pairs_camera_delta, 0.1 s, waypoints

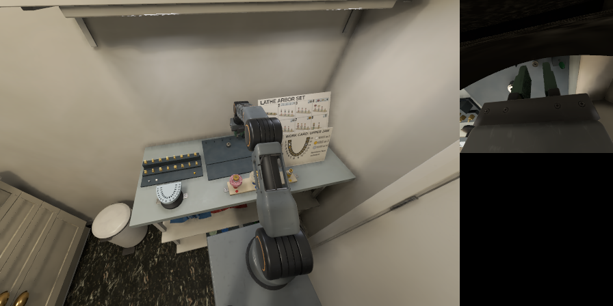R 49 -123 916, -4 52 86, 98 -16 14, 24. Base. Camera 664, 0 -67 -75

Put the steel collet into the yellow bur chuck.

position x=-4 y=-2 z=+10 rotation rx=+0.7 ry=-0.7 rz=-0.6 | base forward=+0 left=+0 turn_left=+0.0
